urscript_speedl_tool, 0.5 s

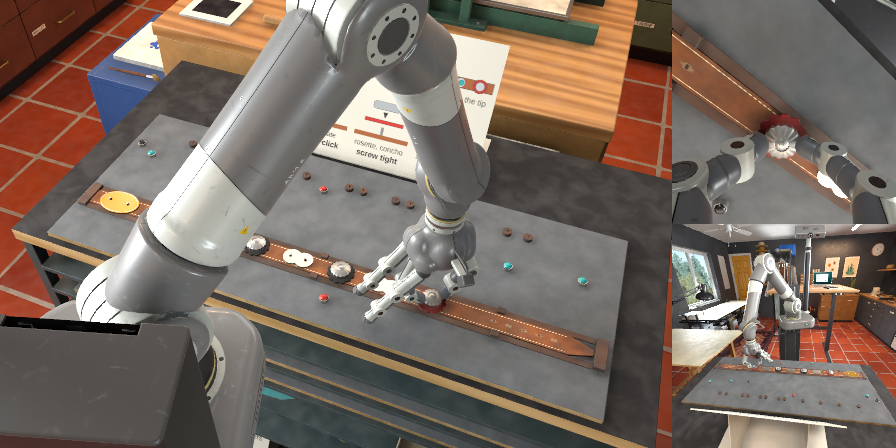R 170 912 706, 0 100 0, -97 0 -25, 24, tips 0 -26 176, 30 121 160, 0 21 177, -30 119 162. Base. Camera 958, 0 73 69, 100 -1 0

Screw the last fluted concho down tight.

speedl(in_tool([-0.004, 0.000, 0.000, -0.01, 0.00, 1.63]), a=5)
rq_move(245)
set_thumb([0.000, 0.003, -0.001])
set_index([0.000, -0.024, 0.015])
set_middle([0.000, 0.000, 0.000])
set_ring([0.000, -0.015, 0.011])
set_base([0.000, 0.000, 0.000])
